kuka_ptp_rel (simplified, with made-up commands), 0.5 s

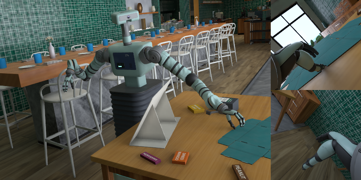R joints -4 50 22 140 88 -99 44, 362 -337 182, 9 2 -100, 96 26 9, 81, tips 13 -10 103, 18 89 104, 3 90 105. L joints -12 49 27 63 -9 -30 92, 259 836 25, 26 48 -84, -23 -81 -53, 35, tips 12 -15 104, 18 -63 105, 4 -63 105. Torso joints 251. Base. Camera 1647 1155 642, -79 -55 -26, -55 83 -10

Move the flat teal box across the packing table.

L: PTP_REL {A1 6.77, A2 1.43, A3 0.42, A4 -9.56, A5 -3.38, A6 1.55, A7 0.16}
L: GRIP(35.7)
